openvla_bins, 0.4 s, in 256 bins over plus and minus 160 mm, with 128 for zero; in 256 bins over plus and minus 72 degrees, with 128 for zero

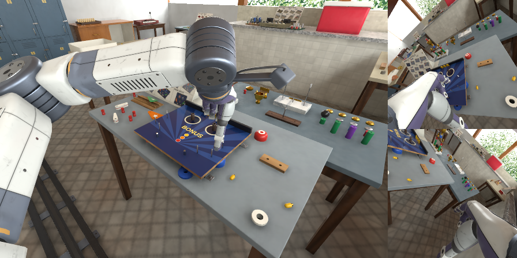R 518 217 279, 0 82 58, 19 -57 80, 72, tips 15 -12 123, 15 106 124, 6 44 75, -10 41 66, -21 39 60. L 67 2 455, 0 82 58, -29 55 -78, 72, tips 15 12 123, 15 -105 124, 6 -43 76, -10 -39 70, -21 -39 62. Base. Head 17 35. Camera 1343, 0 -82 -58

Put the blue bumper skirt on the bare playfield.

124 131 125 128 128 128 190 128 128 128 128 128 128 128 128 128 128 128 128 128 128 128 112 122 136 131 119 109 131 128 117 129 128 140 130 128 128 128 128 128 126 128 128 128 128 128 128 128 128
